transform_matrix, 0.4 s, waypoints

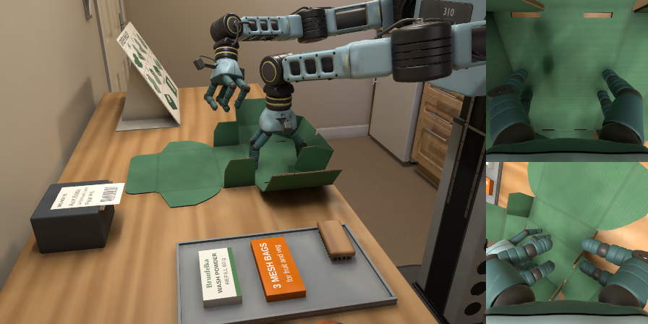R 627 -64 984, 11 52 -85, 44 -79 -43, 34, tips 19 -25 109, 19 25 110, -19 25 109, -19 -25 109. L 521 53 895, 1 0 -100, 100 0 1, 106, tips 19 58 131, 19 -64 130, -19 -64 130, -19 59 131. Base. Camera 738 911 1322, -14 -89 -44, -99 16 -2
right matrix: 0.892 0.439 0.107 0.627 0.326 -0.790 0.520 -0.064 0.313 -0.429 -0.848 0.984; gripper: 0.034; thumb: 0.019 -0.025 0.109; index: 0.019 0.025 0.110; middle: -0.019 0.025 0.109; ring: -0.019 -0.025 0.109
left matrix: 0.003 1.000 0.013 0.521 1.000 -0.003 -0.001 0.053 -0.001 0.013 -1.000 0.895; gripper: 0.106; thumb: 0.019 0.058 0.131; index: 0.019 -0.064 0.130; middle: -0.019 -0.064 0.130; ring: -0.019 0.059 0.131
base: 0.000 0.000 0.000

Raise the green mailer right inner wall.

right matrix: 0.854 0.499 0.149 0.655 0.338 -0.749 0.571 -0.064 0.396 -0.437 -0.808 0.954; index: 0.019 0.025 0.109
left matrix: 0.002 1.000 -0.003 0.523 1.000 -0.002 -0.001 0.055 -0.001 -0.003 -1.000 0.883; gripper: 0.103; thumb: 0.019 0.060 0.132; index: 0.019 -0.059 0.131; middle: -0.019 -0.060 0.132; ring: -0.019 0.060 0.131
